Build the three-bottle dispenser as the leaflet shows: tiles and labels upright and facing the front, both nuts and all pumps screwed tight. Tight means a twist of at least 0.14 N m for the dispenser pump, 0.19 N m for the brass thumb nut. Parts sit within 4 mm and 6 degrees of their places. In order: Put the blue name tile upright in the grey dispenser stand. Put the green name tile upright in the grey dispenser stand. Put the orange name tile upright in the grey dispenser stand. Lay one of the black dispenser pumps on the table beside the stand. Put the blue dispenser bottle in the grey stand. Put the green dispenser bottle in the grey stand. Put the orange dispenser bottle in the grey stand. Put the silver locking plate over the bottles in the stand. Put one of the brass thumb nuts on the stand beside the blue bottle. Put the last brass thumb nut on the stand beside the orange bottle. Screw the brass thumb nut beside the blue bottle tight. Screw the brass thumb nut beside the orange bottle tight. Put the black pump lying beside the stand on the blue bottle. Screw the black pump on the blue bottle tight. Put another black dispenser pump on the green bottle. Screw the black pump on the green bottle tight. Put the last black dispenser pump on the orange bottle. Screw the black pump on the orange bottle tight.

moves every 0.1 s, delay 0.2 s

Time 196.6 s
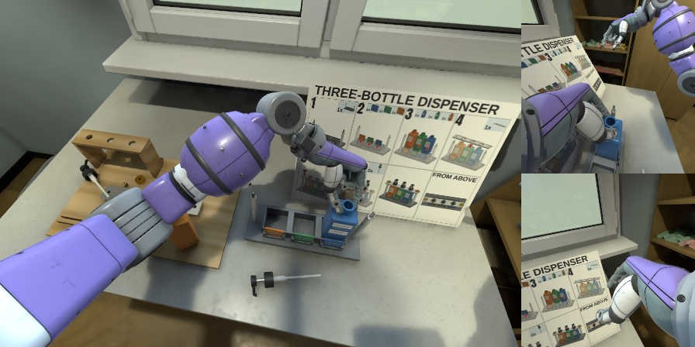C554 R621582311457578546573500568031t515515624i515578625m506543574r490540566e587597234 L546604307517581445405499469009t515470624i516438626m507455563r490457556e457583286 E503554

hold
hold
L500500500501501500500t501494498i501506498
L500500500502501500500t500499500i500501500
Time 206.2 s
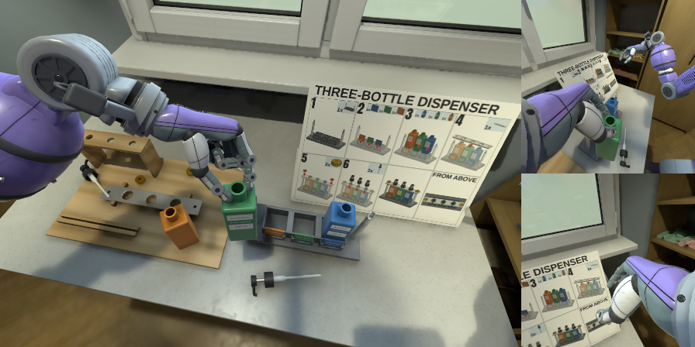C554 R621582311457578546573500568031t515515624i515578625m506543574r490540566e587597234 L498573298532581450417498445008t515468624i516436625m507455563r490457556e406568274 E503554

L544528519500507500500
L540525518501507500500t502489497
L536523515501506500500
L526518512501504500500
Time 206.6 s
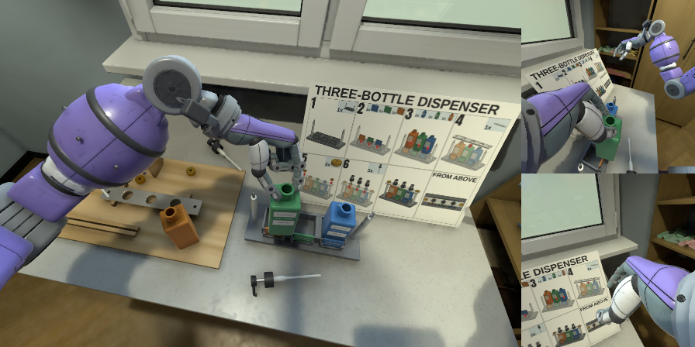C554 R621582311457578546573500568031t515515624i515578625m506543574r490540566e587597234 L517584305526581447411499455008t515468624i516436625m507455563r490457556e424575284 E503554

L517512508500503499500
L509506505
L503503502501500500500
hold
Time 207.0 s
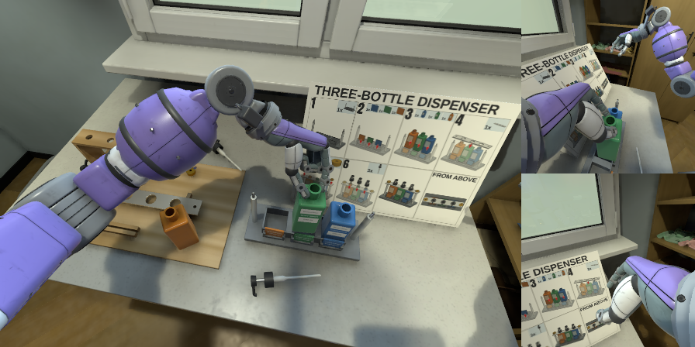C554 R621582311457578546573500568031t515515624i515578625m506543574r490540566e587597234 L529592310522581445408499462008t516468624i516436625m507455563r490457556e437576288 E503554

L500500500
hold
L500500500500501499500
L500501500501503499500
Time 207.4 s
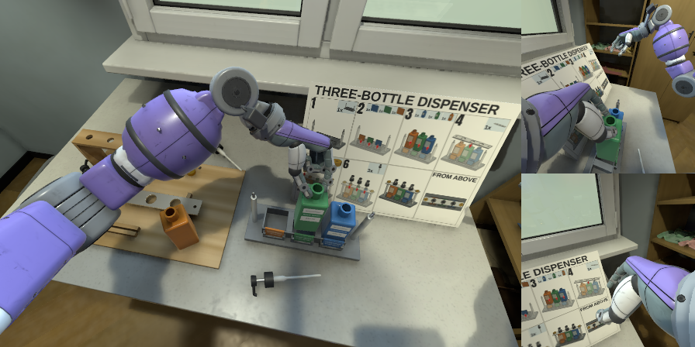C554 R621582311457578546573500568031t515515624i515578625m506543574r490540566e587597234 L530593310521581446407499462008t516468624i516436625m507455563r490457556e438576288 E503554

L500503501502504499500
L500506501502505499500
L499509500501504499500
L499511499
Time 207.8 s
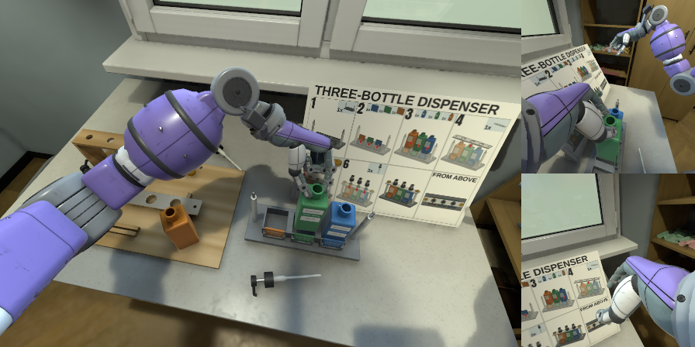C554 R621582311457578546573500568031t515515624i515578625m506543574r490540566e587597234 L530594311521582446406501465008t516468624i516436625m507455563r490457556e439576289 E503554

L500512500500501500500
L500513501
L500514500
L500515500
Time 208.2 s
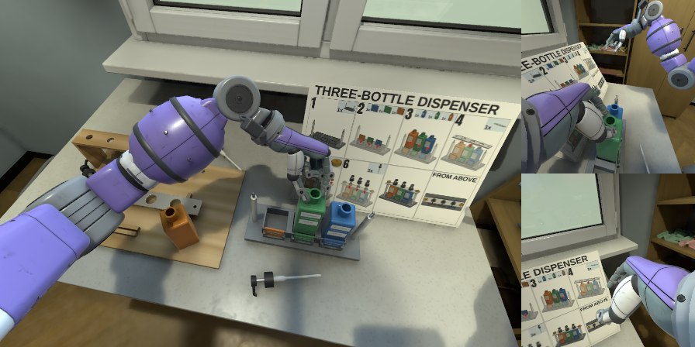C554 R621582311457578546573500568031t515515624i515578625m506543574r490540566e587597234 L529598311519582446405502469008t516468624i516436625m507455563r490457556e440578288 E503554

L500513500
L500509500
L500505500
hold
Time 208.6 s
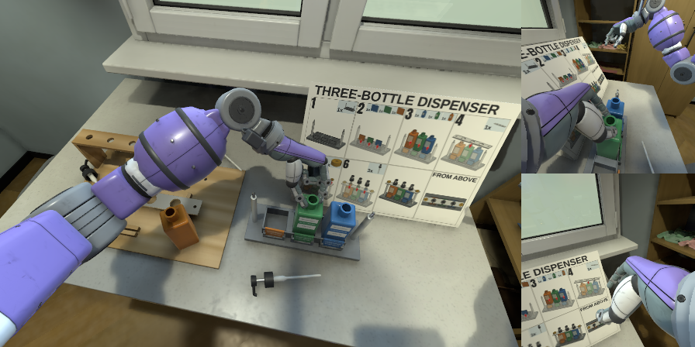C554 R621582311457578546573500568031t515515624i515578625m506543574r490540566e587597234 L529604311519582446405502469008t516468624i516436625m507455563r490457556e440580286 E503554

hold
hold
L500500499501500500500t500495499i500506499
Lt501500500i500501500
L500500500t500501500i500499500
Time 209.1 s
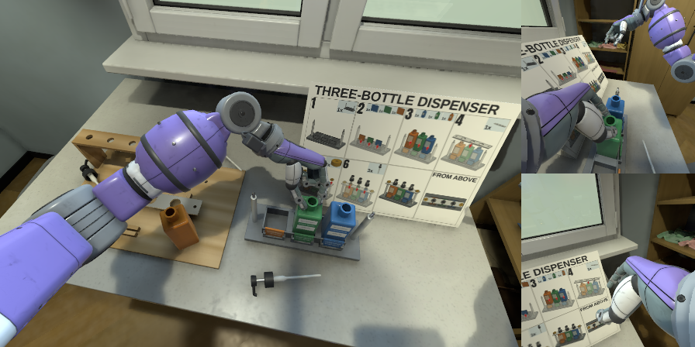C554 R621582311457578546573500568031t515515624i515578625m506543574r490540566e587597234 L529605311519582446405502469008t516468624i516436625m507455563r490457556e440580286 E503554

L500499501499500500500t500501500i500498500
L500496501t500502500i500498500
L500492500t500503500i500497500
L500486499t499509500i500493500m500501504r500502504
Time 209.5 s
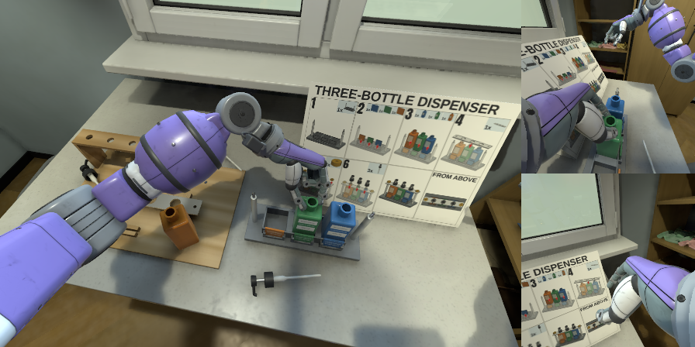C554 R621582311457578546573500568031t515515624i515578625m506543574r490540566e587597234 L529605311519582446405502469011t516470625i516434626m507455563r490457556e440580286 E503554

L500481500i500495500m500502507r500501505
L500482500m500501508r500501505
L500488500m499500506r500501505
L500495500i499499500m499499504r500501504
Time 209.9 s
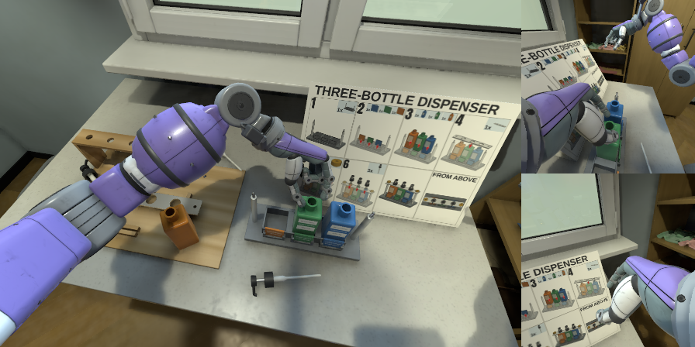C554 R621582311457578546573500568031t515515624i515578625m506543574r490540566e587597234 L529600310519582446405502469020t515477625i516428626m507457567r490458559e440578287 E503554

Lr500501504
Lm500500502
hold
B499500500
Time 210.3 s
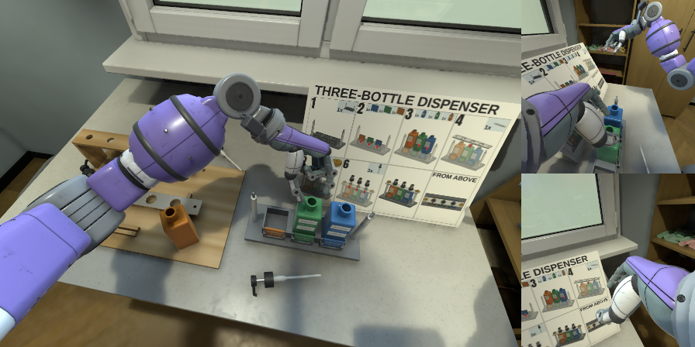C554 R621582311457578546573500568031t515515624i515578625m506543574r490540566e587597234 L529597311519582446405502469023t515479625i515426626m506457573r490460566e440577288 E503554

B490501500
B476503500
B462504500
B456505500
B461504500
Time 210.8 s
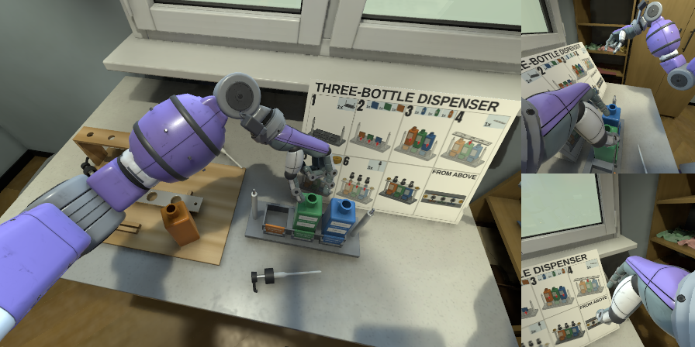C554 R621582311457578546573500568031t515515624i515578625m506543574r490540566e586597233 L529597310519582446405502469023t515479625i515426626m506457574r490460566e439577287 E503554

B475503500
hold
hold
hold
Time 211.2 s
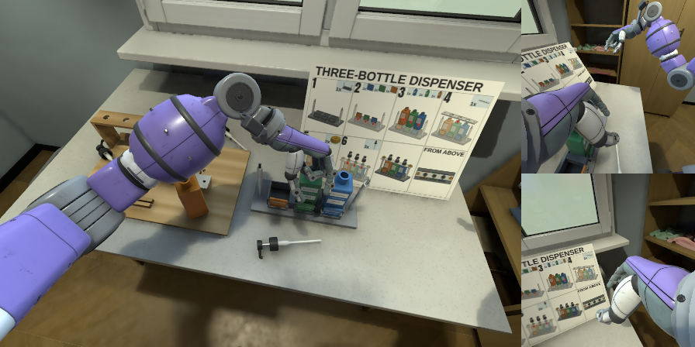C554 R621581312457577547573499568031t515515624i515578625m506543574r490540566e587597235 L530596311519582446405502469023t515479625i515426626m506457574r490460566e440578289 E503554

hold
hold
hold
hold
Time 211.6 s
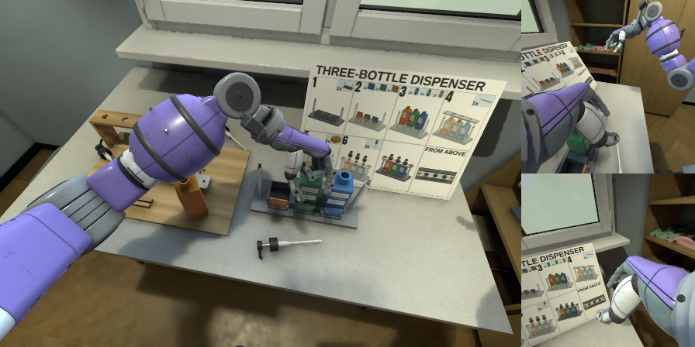C554 R621582311457578546573500568031t515515624i515578625m506543574r490540566e587597234 L529597311519582446405502469023t515479625i515426626m506457574r490460566e440577288 E503554

L494500502500497500500t500501500i500499500
L487500502500494500500
L475501504500488500500
L465501506499483500500t500501500
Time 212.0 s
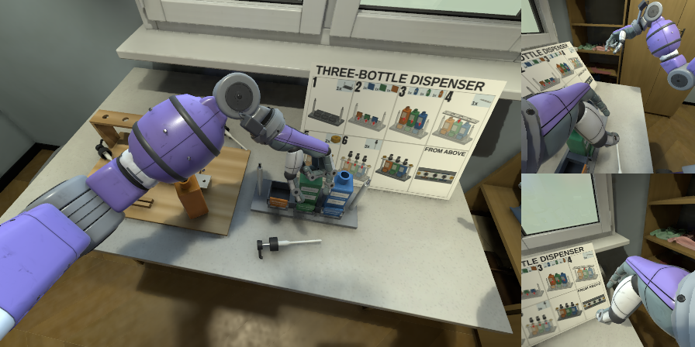C554 R621582311457578546573500568031t515515624i515578625m506543574r490540566e586597234 L529597311520582446405502468023t515479625i515426626m506457574r490460566e439577287 E503554

L455500509499478500500
L448500510499475500500
L445501509499473500500
L446501509499473499500
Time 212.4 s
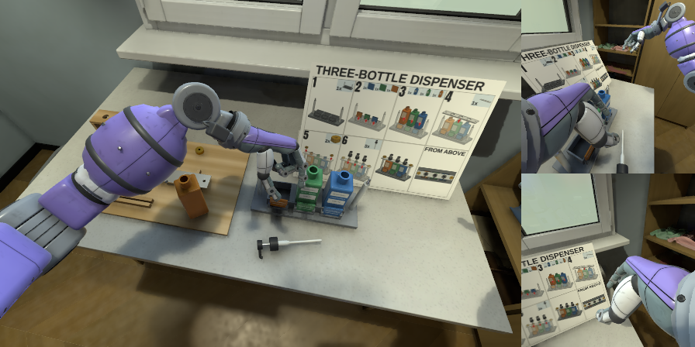C554 R621582311457577546573500568031t515515624i515578625m506543574r490540566e587597234 L515597314532582452415501447024t515480625i515425626m506457574r490460566e424579279 E503554

L445501510499473500500
L445501510499473500500
L447501509500473500500
L448501508500474500500
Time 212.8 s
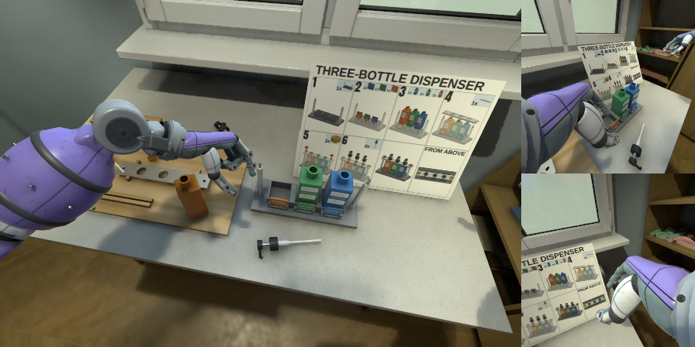C554 R621582311457577546573500568031t515515624i515578625m506543574r490540566e587597234 L492597318549581468443501418025t515481625i515425626m506457574r490460566e404575262 E503554

L453501507499476500500
L462500507499480500500
L472501505500486500500
L483501503500492500500
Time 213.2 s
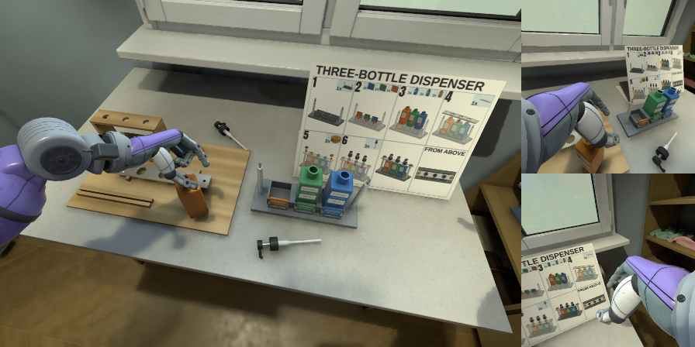C554 R621582312457577547573500568031t515515624i515578625m506543574r490540566e587597234 L471597322558581487478501402025t515481625i515425626m506457574r490460566e390565247 E503554

L492501502500496500500
hold
L500500500
hold
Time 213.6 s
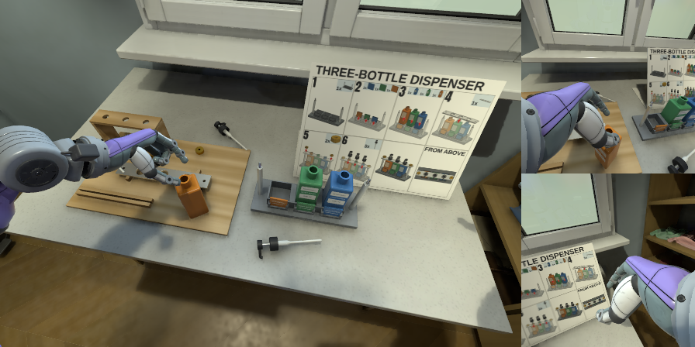C554 R621582311457577546573500568031t515515624i515578625m506543574r490540566e587597234 L463597324559581496493500400025t515481625i515425626m506457574r490460566e387561241 E503554

hold
L500503500
L500506500
L500511500499500501500
L500515499
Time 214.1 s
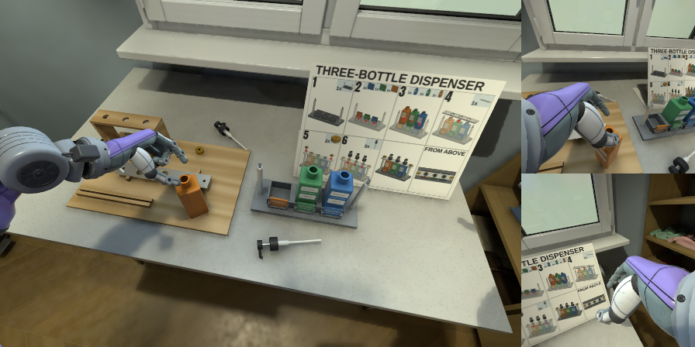C554 R621582311457578546573500568031t515515624i515578625m506543574r490540566e587597234 L462598324559581496493500400025t515481625i515425626m506457574r490460566e387561241 E503554

L500516499
L499517500
L500512500
L500508500
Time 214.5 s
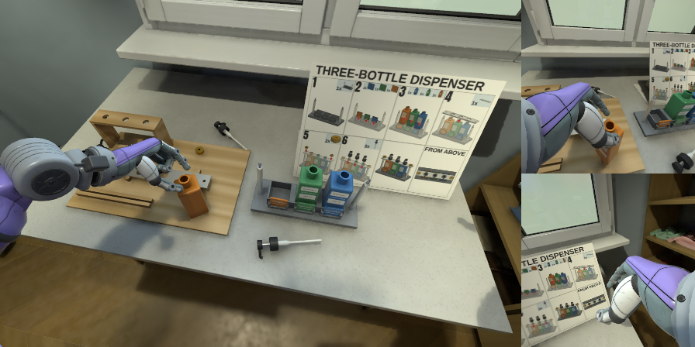C554 R621582311457578546573500568031t515515624i515578625m506543574r490540566e587597234 L462604324558581495493499400025t515481625i515425626m506457574r490460566e388563241 E503554

L500504500
hold
hold
hold
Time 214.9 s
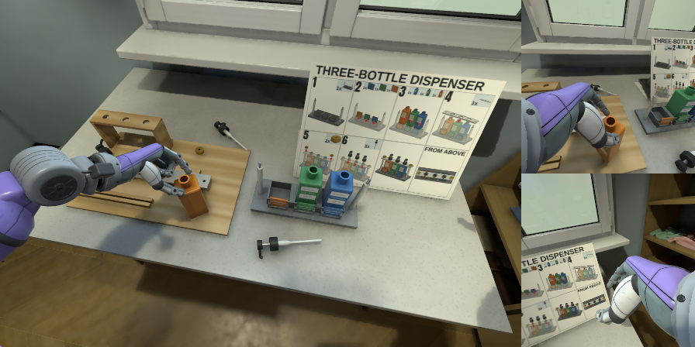C554 R621582311457578546573500568031t515515624i515578625m506543574r490540566e587597234 L462607324558581495493500400025t515481625i515425626m506457574r490460566e389565240 E503554

Lt500494500i500506500
hold
Li500507500
Lt500495500i500507500
Lt500496500i500507500
Lt500495500i500507500
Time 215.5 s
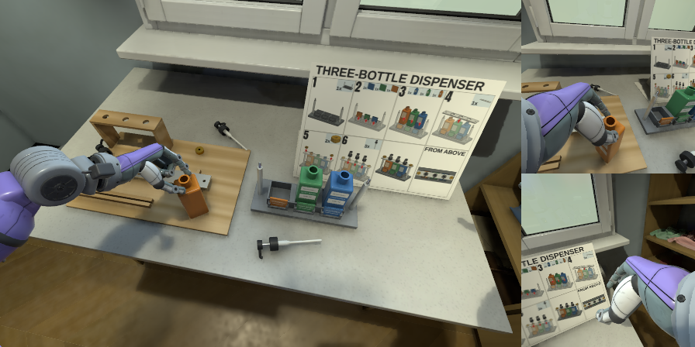C554 R621582311457578546573500568031t515515624i515578625m506543574r490540566e587597234 L462607324558581495493500400016t515475625i515431626m506457574r490460566e389565240 E503554

Lt500495500i501507500
Lt500498499i501504499
Lt500494498i501508497m500500499r500500499
Lt501490497i502511496m500500497r500500497
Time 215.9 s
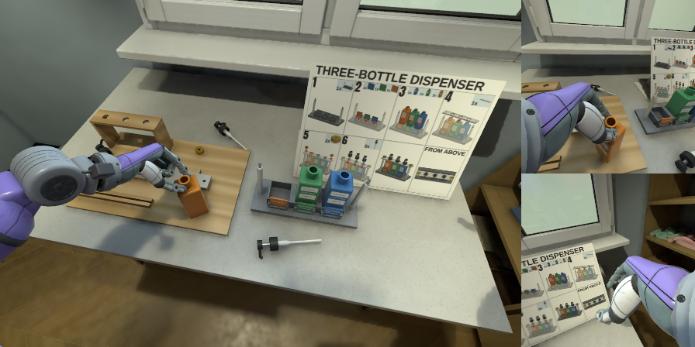C554 R621582311457578546573500568031t515515624i515578625m506543574r490540566e587597234 L462607324558581495493500400010t515472625i515437627m506457574r490460566e389565240 E503554

Lt501487496i501512496
Lm500500497r500500497
Lm500500497r500500497
Lt502488497m500500497
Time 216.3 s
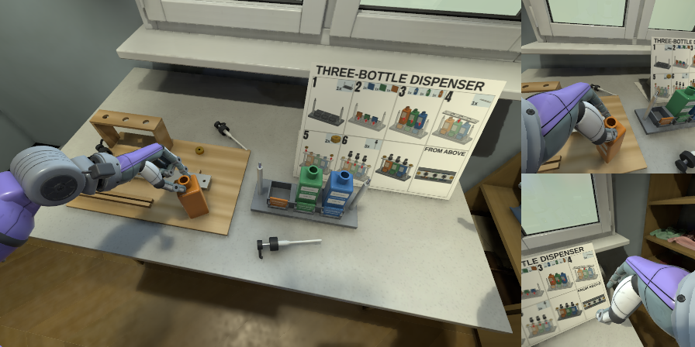C554 R621582311457578546573500568031t515515624i515578625m506543574r490540566e587597234 L462607324558581495493500400009t515471624i516439626m506457572r490460564e389565240 E503554

Lm500500497r500500497
L500498500
L500494500m500500497r500499497
L502489499500499500500
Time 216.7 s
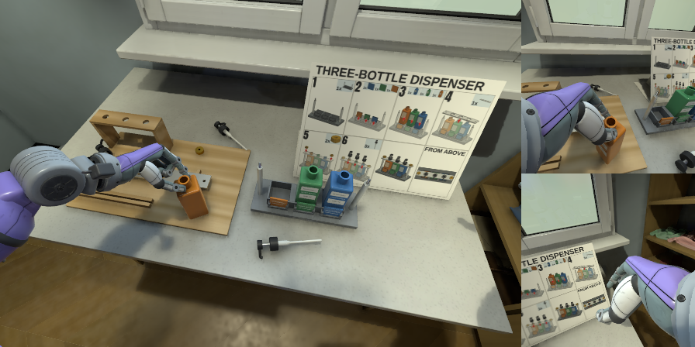C554 R621582311457578546573500568031t515515624i515578625m506543574r490540566e587597234 L462607324558581495493500400009t515471624i515439626m506456569r490460560e389565240 E503554

L505485499500497500500t501488497m500500497r500499498
L511485497500494500500
L518485495500490500500m500499498r500499499
L524487493500487500500
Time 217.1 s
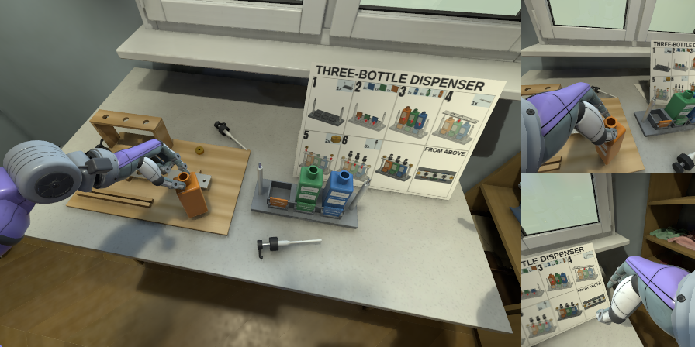C554 R621582311457578546573500568031t515515624i515578625m506543574r490540566e587597234 L463603324558581497495500400009t515471624i515439626m506456566r490458557e389564240 E503554

L529490492500484500500
L533493494500482500500
L534497499500481500500
L536499501500481500500
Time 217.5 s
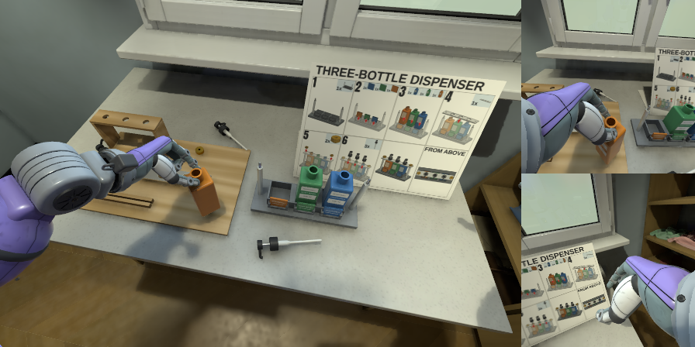C554 R621582311457578546573500568031t515515624i515578625m506543574r490540566e587597234 L473598322558581507513499401009t515471624i515439626m506455564r490458556e396575241 E503554

L537499501500482501500e558535518
L538496497500482501500e561529518
L538493491500481500500e564525515
L535490485500481500500e562519511
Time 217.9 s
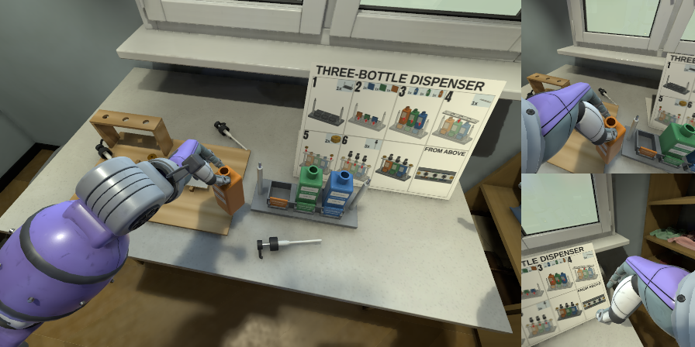C554 R621582312457578546573500568031t515515624i515578625m506543574r490540566e587597234 L487597322554581523539499408009t515471624i515439626m506455564r490457556e418593246 E503554

L531487481500482501500
L528488484500482501500
L529493492500483500500
L528497505500486500500
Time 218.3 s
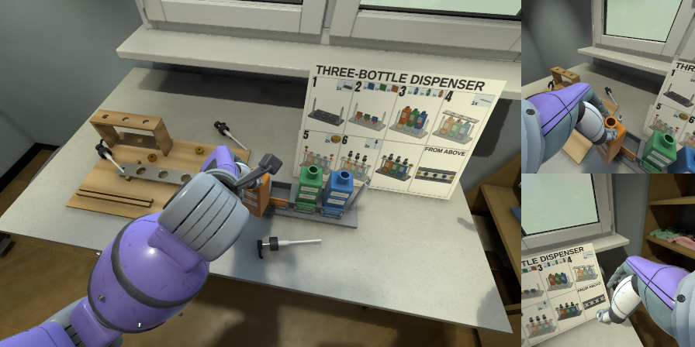C554 R621581311457578546573500568031t515515624i515578625m506543574r490540566e587597234 L502592317546581537563500422009t515471624i515439626m506455564r490457556e444601252 E503554

L524501518500490501500
L518504526499494501500e521492516
L512506531e509491519
L507505529500499500500e501493518
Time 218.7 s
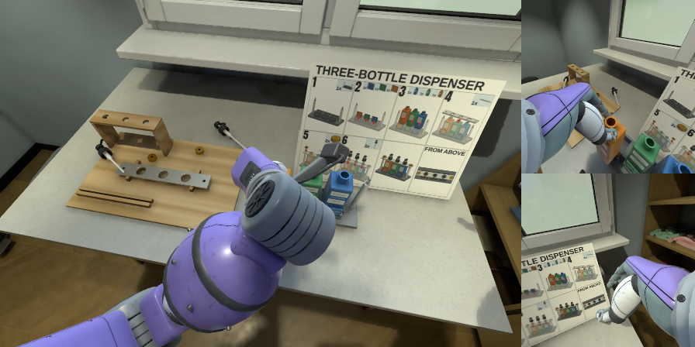C554 R621582311457578546573500568031t515515624i515578625m506543574r490540566e587597234 L513590319537581546578500437009t515471624i515439626m506455564r490457556e463601256 E503554

L504504521e499495513
L502502512
hold
hold
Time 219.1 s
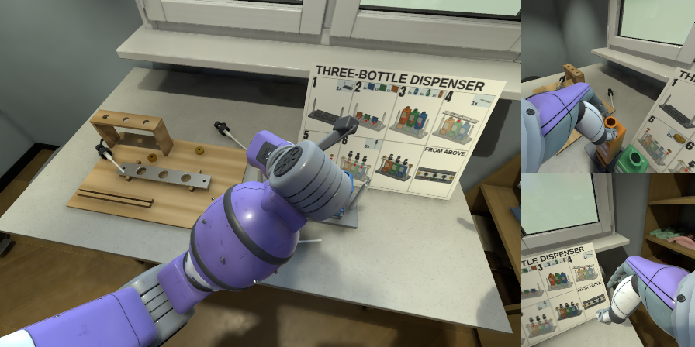C554 R621582311457578546573500568031t515515624i515578625m506543574r490540566e587597234 L516593330535581546580500440009t515471624i515439626m506455564r490457556e466598263 E503554

hold
L499503500
L498507501501500499500
L498510501
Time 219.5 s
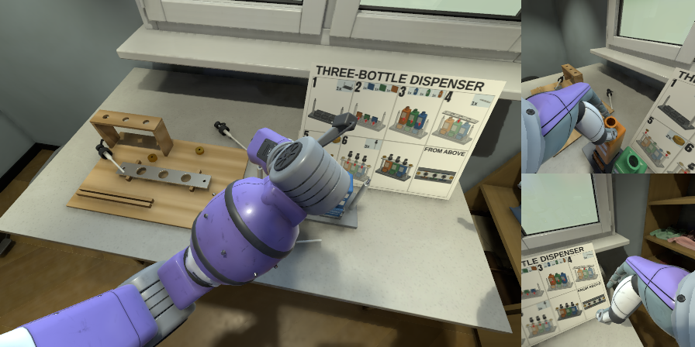C554 R621582312457578546573500568031t515515624i515578625m506543574r490540566e587597234 L517593332535581546580500440009t515471624i515439626m506455564r490457556e466597263 E503554

L499512501
L500514500
L500515500
L500515500t503488497m500500499r500499499
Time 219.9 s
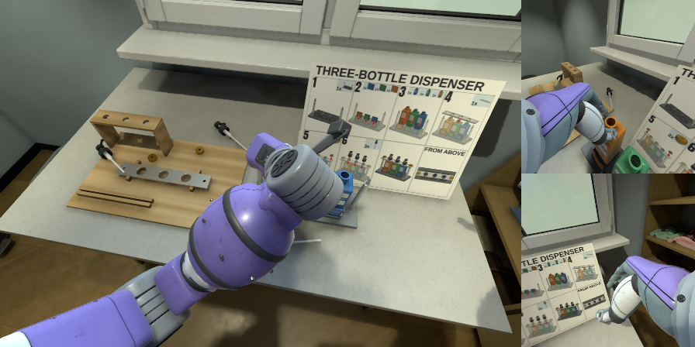C554 R621582312457578546573500568031t515515624i515578625m506543574r490540566e587597234 L516597332536581547580500440009t515471624i515439626m506455564r490457556e464598261 E503554

L500516500
L500512500
L500508499
hold
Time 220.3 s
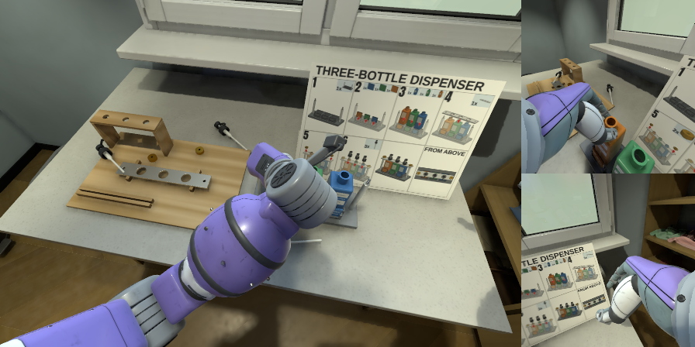C554 R621582312457578546573500568031t515515624i515578625m506543574r490540566e587597234 L516603332536581547580500440009t516471624i515439625m506455563r490457556e463600258 E503554

hold
hold
L500500501499500500500t501494499i501506499
L500500501498500501500t499500500i500501500
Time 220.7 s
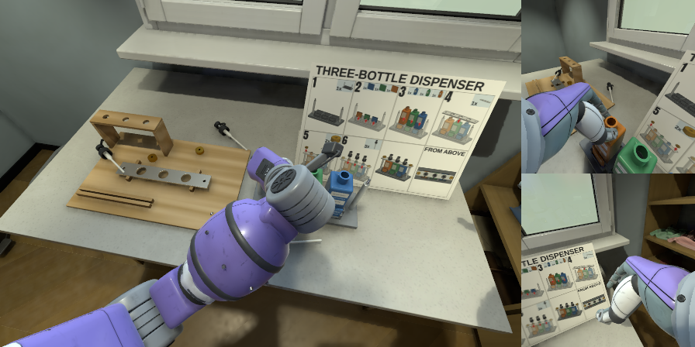C554 R621582312457578546573500568031t515515624i515578625m506543574r490540566e587597234 L516606332536581547580500440009t516471624i515439625m506455563r490457556e462600257 E503554

L500500500499500500500t500501500i500499500
L500500500501500499500t500501500i500499500
L500497500t501502500i500498500e497500503
L500492500t501502500i500497500
